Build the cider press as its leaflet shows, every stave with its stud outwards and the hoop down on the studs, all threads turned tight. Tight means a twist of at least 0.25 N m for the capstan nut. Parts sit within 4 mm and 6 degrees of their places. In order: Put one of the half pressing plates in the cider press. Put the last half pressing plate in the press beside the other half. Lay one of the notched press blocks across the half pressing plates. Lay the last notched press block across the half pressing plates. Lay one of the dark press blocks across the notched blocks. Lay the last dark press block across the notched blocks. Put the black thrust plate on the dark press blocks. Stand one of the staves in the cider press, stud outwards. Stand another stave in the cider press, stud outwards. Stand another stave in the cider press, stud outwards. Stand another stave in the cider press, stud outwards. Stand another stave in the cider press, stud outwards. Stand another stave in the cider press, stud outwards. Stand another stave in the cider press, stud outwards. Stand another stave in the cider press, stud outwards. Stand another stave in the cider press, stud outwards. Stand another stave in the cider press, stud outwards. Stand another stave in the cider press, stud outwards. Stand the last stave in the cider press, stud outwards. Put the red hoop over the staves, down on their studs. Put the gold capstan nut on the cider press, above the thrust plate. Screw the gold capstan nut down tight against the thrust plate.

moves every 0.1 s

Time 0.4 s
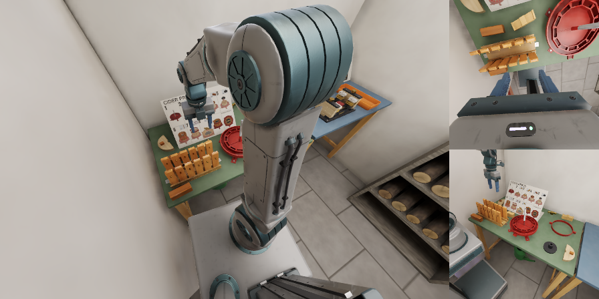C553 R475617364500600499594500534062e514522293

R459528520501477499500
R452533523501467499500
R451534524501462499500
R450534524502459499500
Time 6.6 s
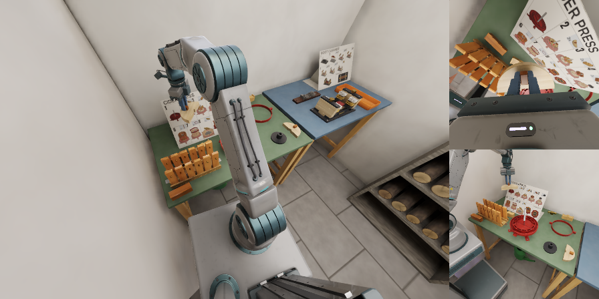C553 R454622405501600502530497595015e498541331

R569498511498540500500
R568498512498539500500
R567499513498538500500
R567500512499534500500
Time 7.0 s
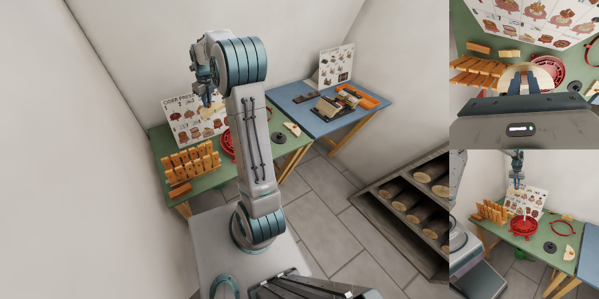C553 R479621409501600500572499570015e507538329

R567504513499524500500
R565510513499513500500
R558526512500505500500
R548541509500502500500
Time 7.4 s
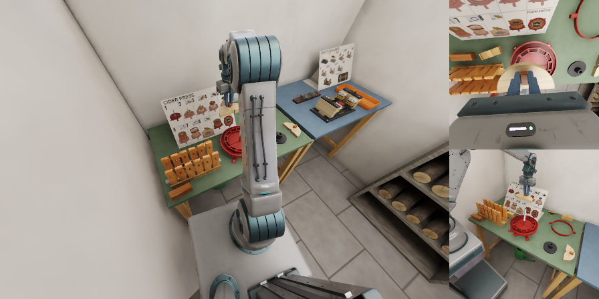C553 R508626415501600498589500545015e515539333

R531555506
R516562504
R505564502
R501560501
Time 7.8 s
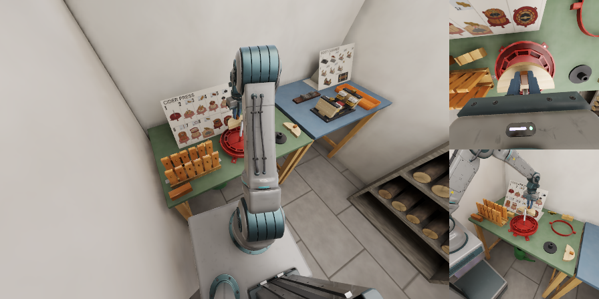C553 R517650416500600498590501544015e518546342

R500547500
R500532500
R500515499
R500505499
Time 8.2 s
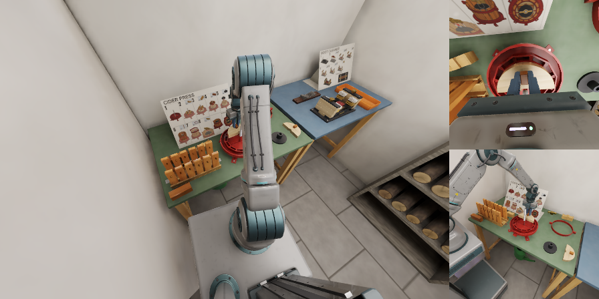C553 R517664416501600498590501544015e518552348

hold
hold
R502504495501500500500
R505509490502500500500
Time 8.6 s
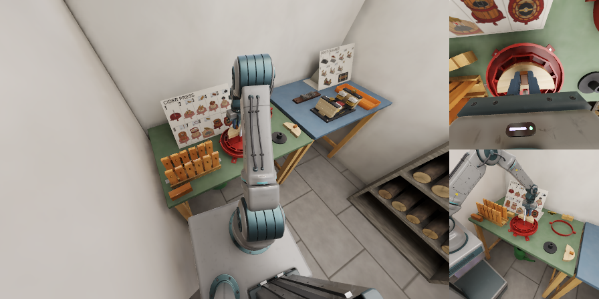C553 R517665416501600498590500544015e518552347

R504515491502500500500
R502518496
R500519499
R500516499
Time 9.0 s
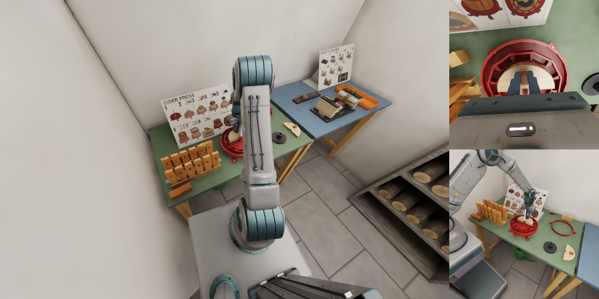C553 R518671414501600501590499544016e518552349

R500514499
hold
R500510500498500501500
hold
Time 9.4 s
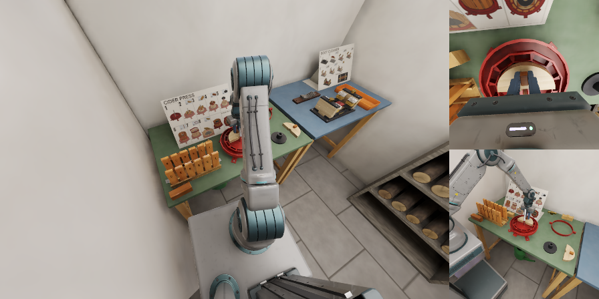C553 R518672414502600502590497544016e517553349

R500508500
R500501500
R500492500
R500485500
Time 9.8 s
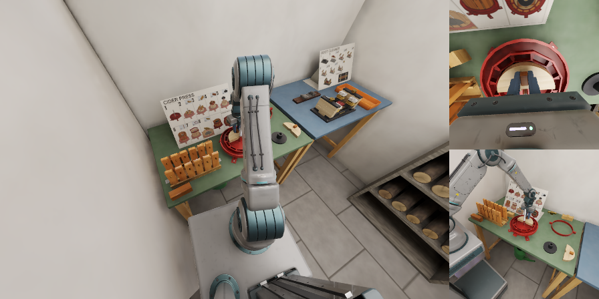C553 R518672413501600500590499545015e518552348

R501481500
R500488499
hold
hold
hold
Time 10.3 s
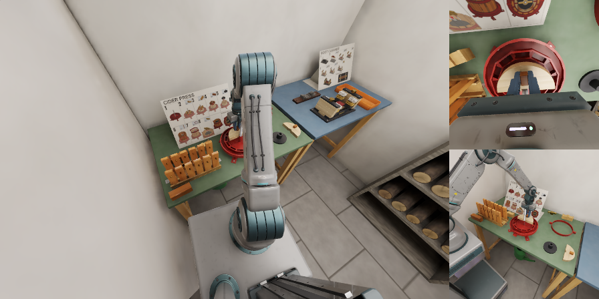C553 R518667413501600500590499544015e518550346

R499506499498501500500e495506505
R499513499496501500500
R499518499
R500517500
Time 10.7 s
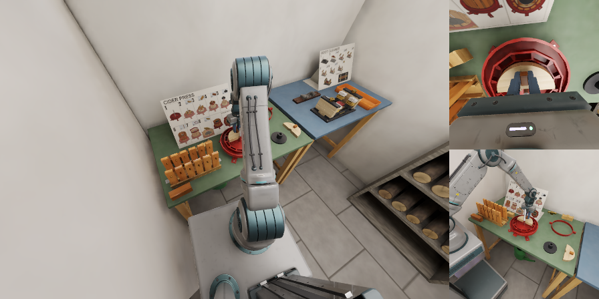C553 R518671413501600497590501544015e517553349

R500515500500500500500
R500512500
R500507500
hold
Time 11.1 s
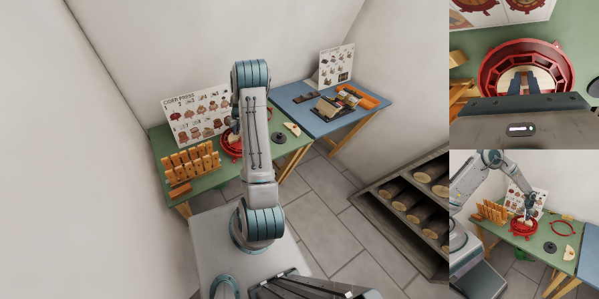C553 R518676413501600497590501544015e517556351

hold
R500501500
R500501500500500500514
hold
hold
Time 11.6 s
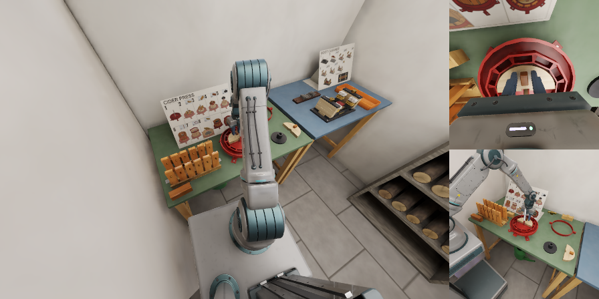C553 R518676413500600496590501544029e517556351

hold
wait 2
R500491500
R500480500
R500465500
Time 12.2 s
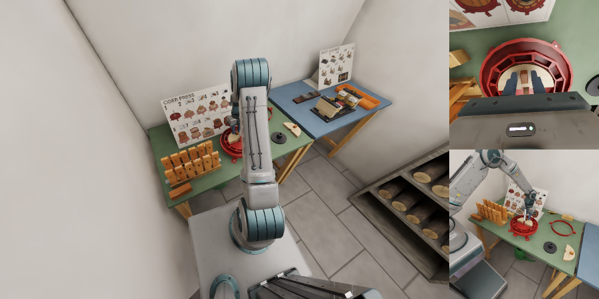C553 R518674413501600496590501544029e517554349

R500455499
R500450500
R500452499
R500461500
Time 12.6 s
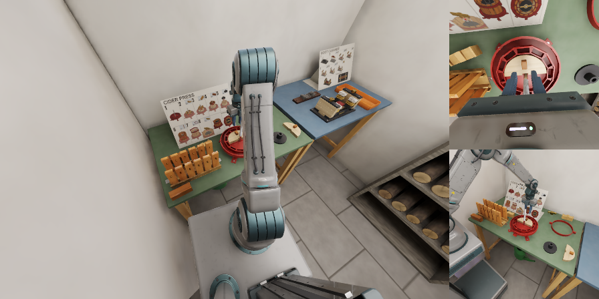C553 R518654413501600497590501544029e517545342

R500472500
R500485500
hold
hold
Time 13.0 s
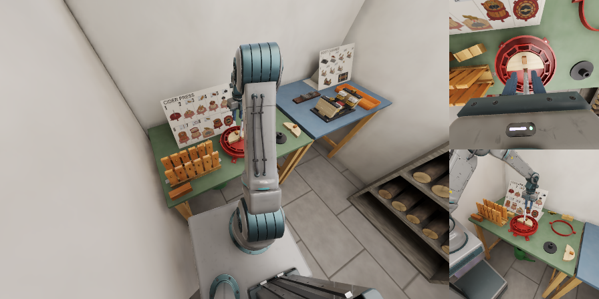C553 R518646413501600497590501544029e518543338

hold
B504500500
B517500498
B533500496
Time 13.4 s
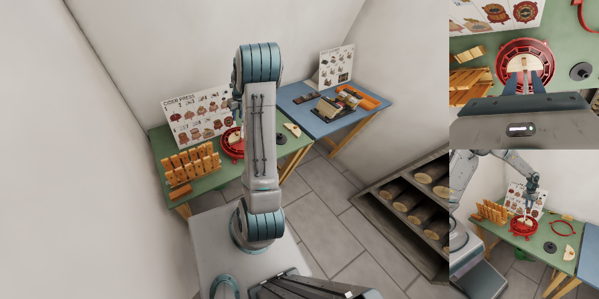C553 R518646413501600497590501544029e518543338

B546500495
B548500495
B540500495
B524500496
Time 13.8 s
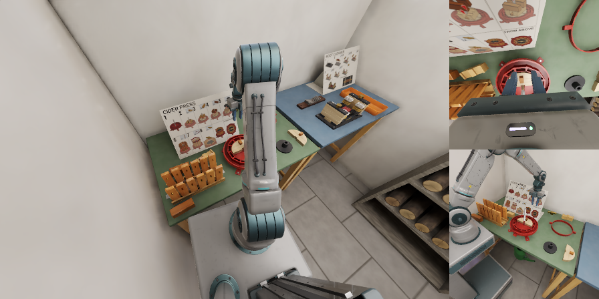C553 R518647412501600496590501544029e518543336

hold
hold
hold
hold
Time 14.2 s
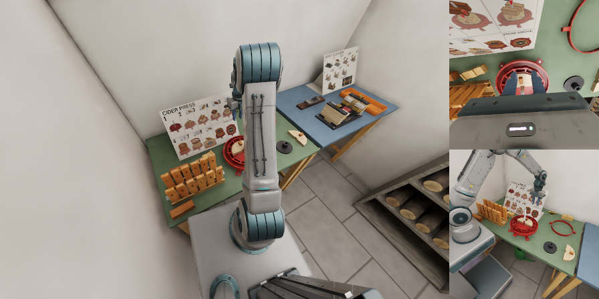C553 R518646413501600497590501544029e518543339

hold
hold
R512503500500500500506
R526508502
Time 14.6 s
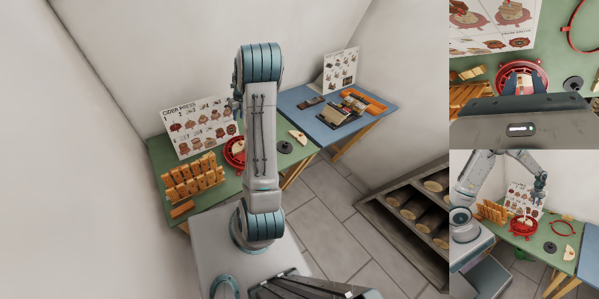C553 R521647413501600496590501544035e519543339

R544513503500504500500
R554516504500509500500
R560518504501517500500
R561519504501524500500
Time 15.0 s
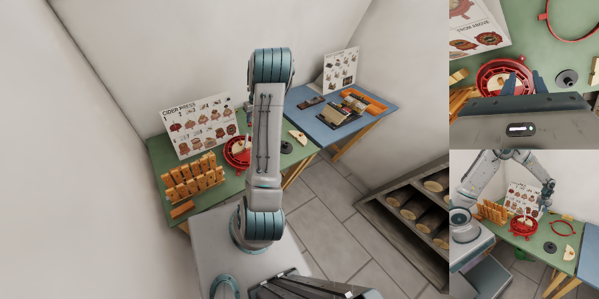C553 R539653414500600497595501532035e526546343

R562519504501529500500
R562518504501531500500
R562518504501531500500
R562518504501531499500
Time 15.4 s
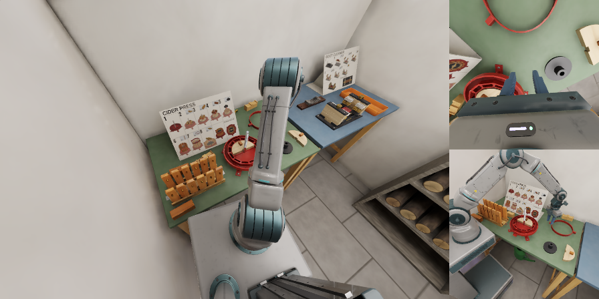C553 R567661416499600498599501485035e536554349

R562519504500531499500
R562518504501531499500
R562518503501531500500
R562518504501531499500
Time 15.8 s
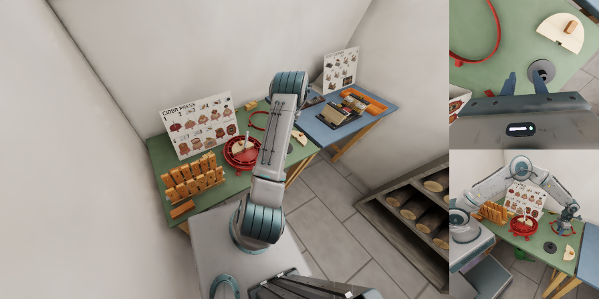C553 R593669417499600498583500444035e548565355

R562519504500531499500
R561519505501530499500
R558518503501526499500
R553516503501520499500
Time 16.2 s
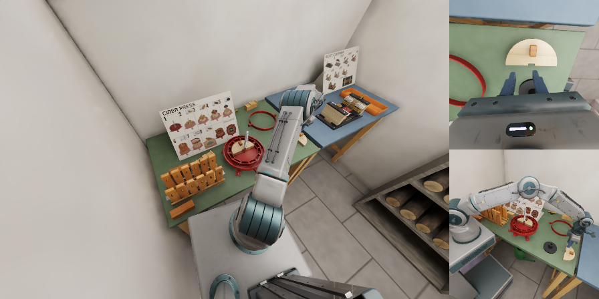C553 R617676418499600499554499416035e561582358

R541513503500512500500
R528509502
R514504501501501500500
hold
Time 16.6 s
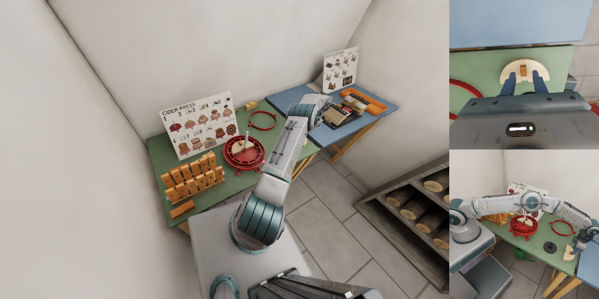C553 R628680419499600499548500412035e571595357

hold
hold
R500508501
R500515502
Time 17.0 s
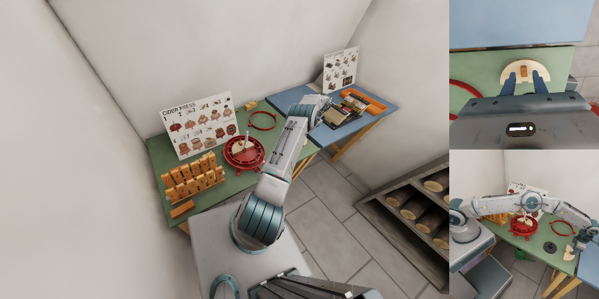C553 R628681419499600499548500412035e571595358

R500519501
R500515501
R500511500
R500509500
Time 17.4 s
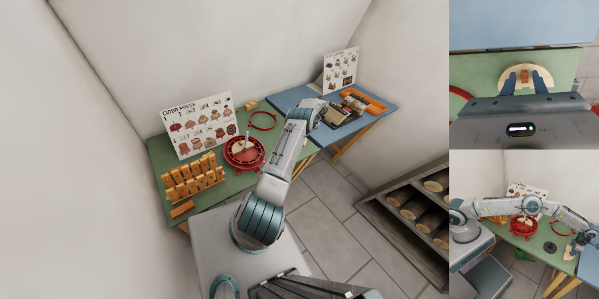C553 R628687419499600499548500412035e572599358

hold
hold
hold
R500500500500500499465
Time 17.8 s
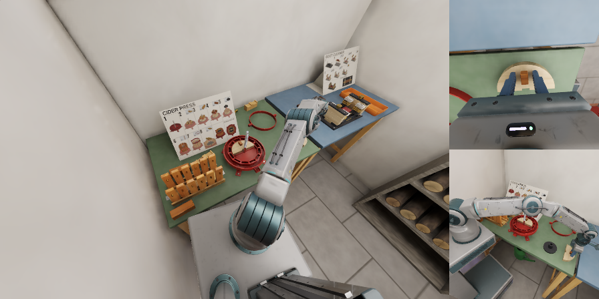C553 R628688419499600499548500412033e572600358

hold
hold
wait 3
R499487499
R495473497
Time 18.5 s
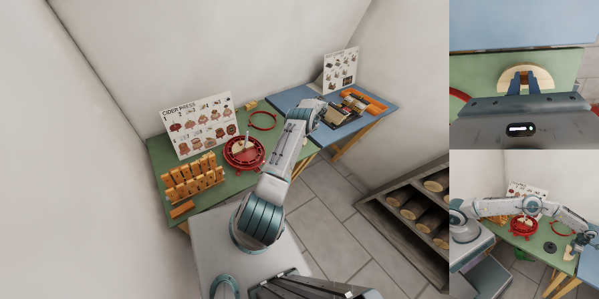C553 R627687419500600499548500412015e571599358

R483462488501502500500
R469462477500506500500
R456468467500517501500e456432492
R449476462500528501500e451440490
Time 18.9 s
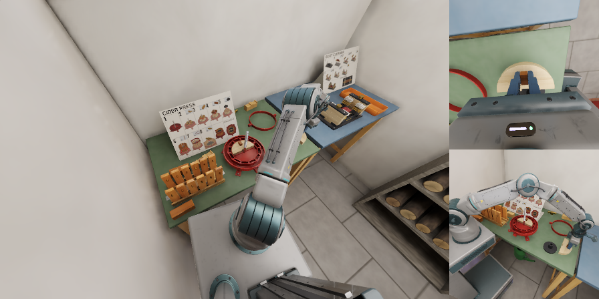C553 R616673412500600501539501408015e560575356

R446484459499535500500e450448487
R445488459499538500500e452456485
R445490459499539500500
R445491460500540501500
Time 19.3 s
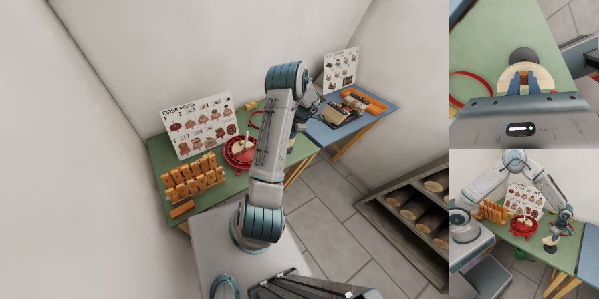C553 R595667395500600500489500401015e540556350

R443492460500540501500
R442492461499540501500
R441492464499540501500
R440492467499539501500
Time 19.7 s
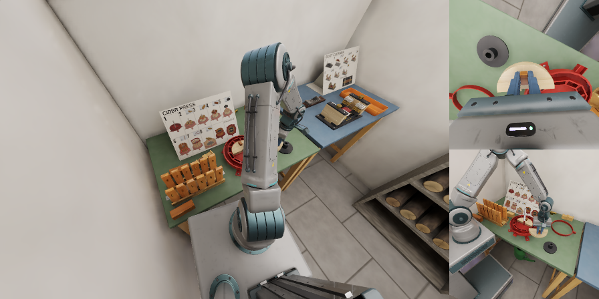C553 R571664380500600500438500422015e521544340

R438493470499535500500
R437494474499529500500
R439497480499518501500
R446501486500508501500
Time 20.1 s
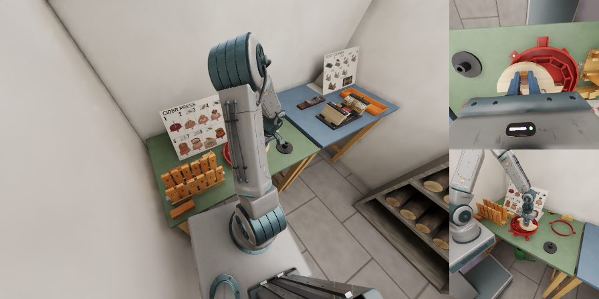C553 R549662370500600499413499451015e505537328

R462508491
R479513495
R492511498
hold
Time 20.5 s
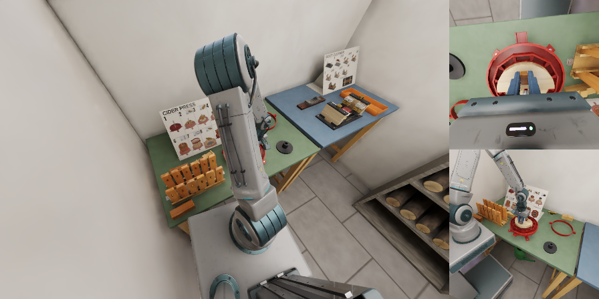C553 R535666366500600499411499454015e500537326

hold
hold
R498505505
R496510509
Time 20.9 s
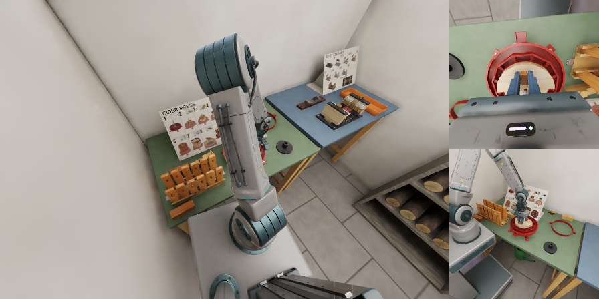C553 R535666367499600499411499454015e500538327

R497516508
R499517504
R501517501500500499500
R500514500
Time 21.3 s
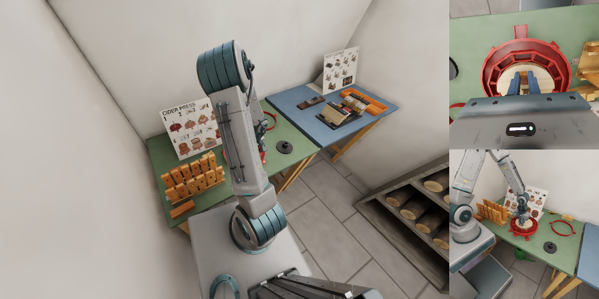C553 R534672369500600499411499454015e499542333

R499508500
R500502500
hold
hold
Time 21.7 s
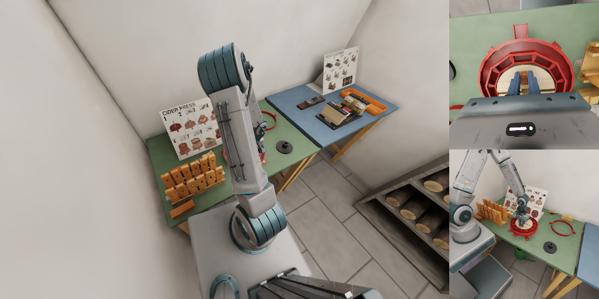C553 R534675369500600499411500454015e499543334

R500500500500500500514
hold
hold
hold
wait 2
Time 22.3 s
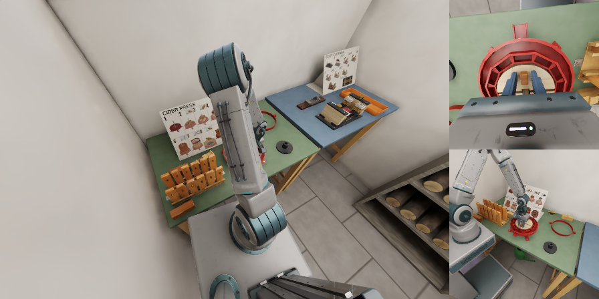C553 R534675369500600499411500454029e500543334

R500488500
R500473500
R500455499
R500444499500499500500
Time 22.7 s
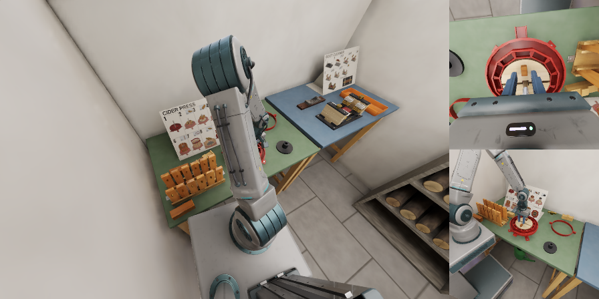C553 R534665369500600499411500454029e498538327

R500438500500495501500
R498437500501488501524
R494440501502479501500
R487446501502472502500
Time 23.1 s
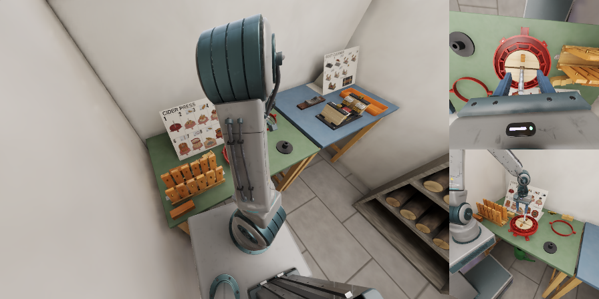C553 R532638370499600501423500437053e504527306

R477463504502471502500
R467483506502472503500
R456508508501469503500
R451526509501465504500
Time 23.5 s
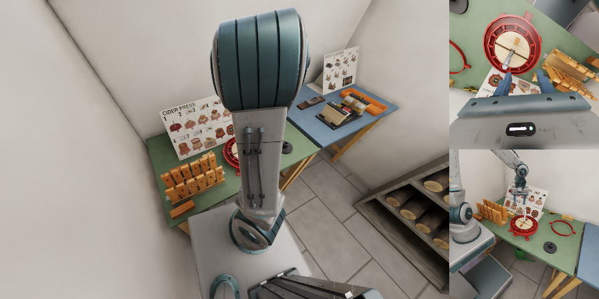C553 R518634372494600502456499410053e509524299

R449538509502462504500
R450542508502461505500
R452544506501460505500
R453545506500460505500
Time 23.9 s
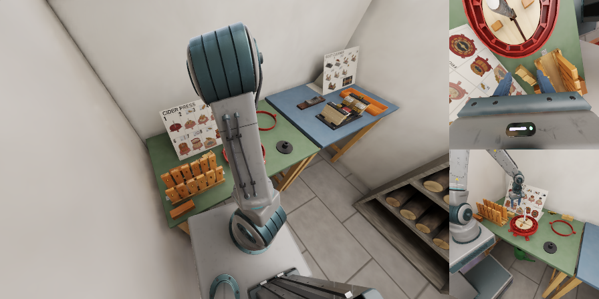C553 R501648375488599499503499400053e500530311

R455547505499460505500
R457548503498461505500e478530540
R461548502498467505500e478531537
R465545502499474504500e481530532
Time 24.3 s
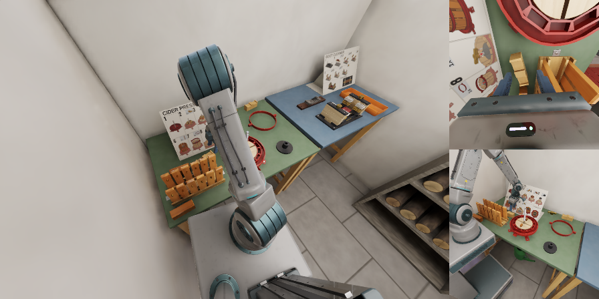C553 R482670376484598487557498418053e491542327

R475535501499484502500
R485525501500492501500
R494513501
hold
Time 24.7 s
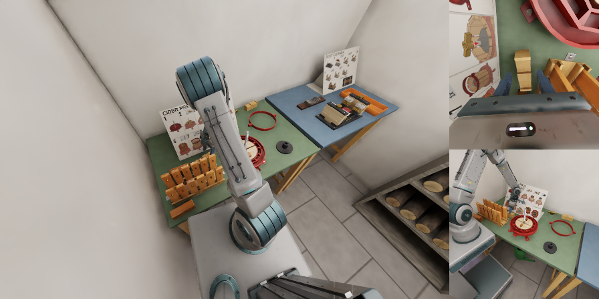C553 R476679376484598485566499424053e486549334

R500500500
hold
R500501500
R501508500
R501516500
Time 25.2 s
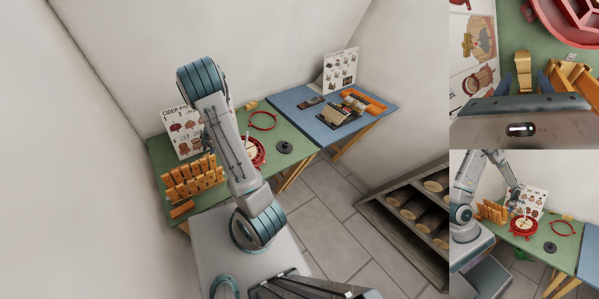C553 R476680377484598485565499424053e486550335

R500520501
R500518501
R500513500
R501509500
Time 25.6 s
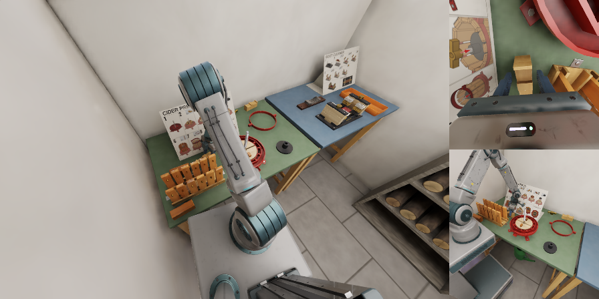C553 R476687377484598485565499424053e486554339

R500505500
hold
hold
R500500500500499500460
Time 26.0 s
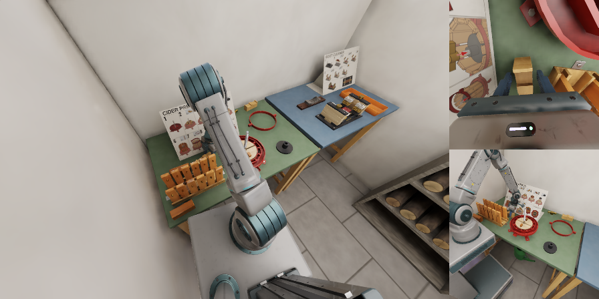C553 R476688377484598485565499424053e485555340

R500500500500499500460
R500500500500500500460
R500500500500500500490
R500500500500500500490
R500500500500500500490
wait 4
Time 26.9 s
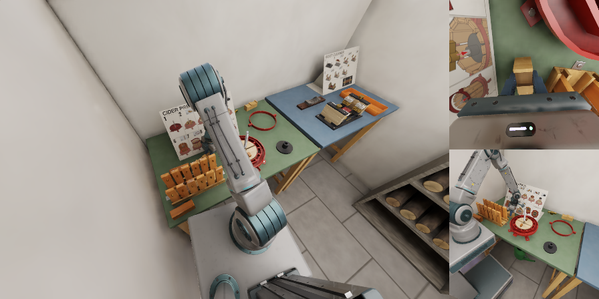C553 R476689377484598485566499425033e485555340

R501488500500499500500
R503475502500496500500
R510463507500485500500
R519461514500473500500
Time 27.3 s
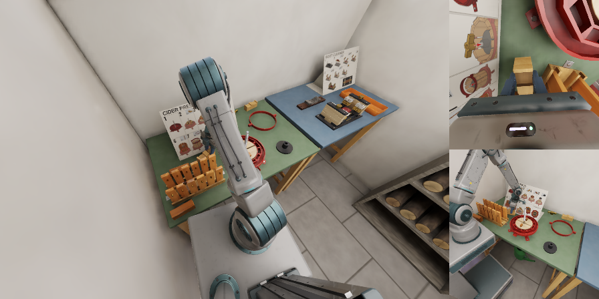C553 R479678378486598483576499435033e487550336

R528464521500465500500
R534470523500461500500
R540476519500460499500
R545481511499460499500
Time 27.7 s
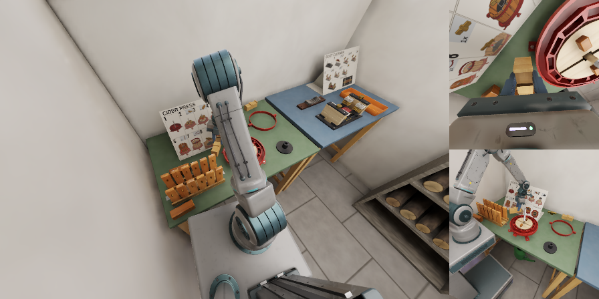C553 R493666386497598479599500484033e495547336

R548487501499461500500
R549491493500462500500
R548496487500465500500
R542499486500470500500
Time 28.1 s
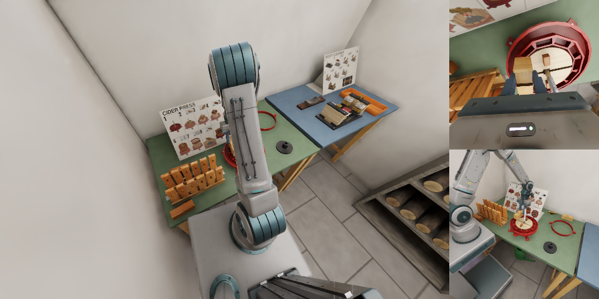C553 R512663383507598480594501535033e504542335

R530506490499481499500
R516510494500492499500
R506509497
R501504499500500500500
